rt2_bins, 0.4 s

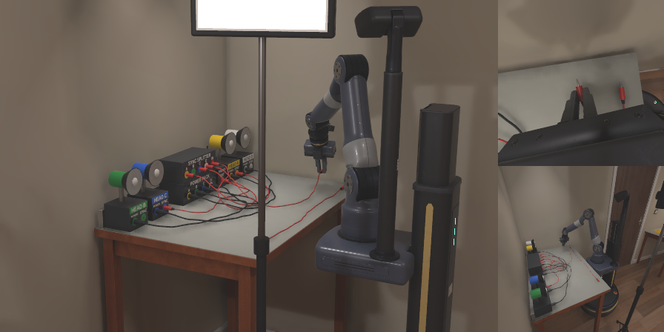R 351 -360 864, 5 -38 -92, -99 -15 1, 10. Base. Camera -654 2156 1563, 45 -86 -25, -89 -46 0

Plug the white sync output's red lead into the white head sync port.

0 179 118 144 126 133 209 254 128 128 128
